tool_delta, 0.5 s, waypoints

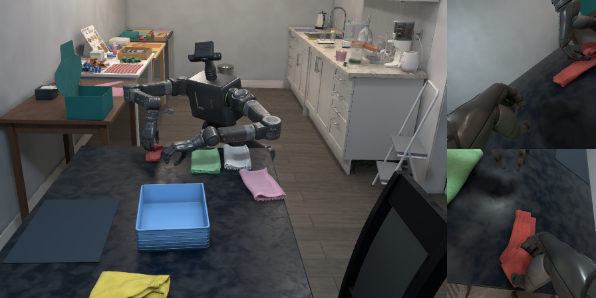R -333 840 2139, 11 91 40, -26 42 -87, 43, tips 15 18 124, 21 76 125, 4 76 125, -13 76 122, -28 79 110. L -221 826 1899, -45 89 -6, 88 45 11, 30, tips 15 -24 124, 21 -69 125, 4 -69 125, -12 -69 122, -28 -71 109. Base. Camera 1632, 1 37 93, 100 -2 0

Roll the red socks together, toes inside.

R500494511467501500512t500493500i500507500m500507500r500506500l500506499 L500500500500500500501t500501500l500500500 B500500500
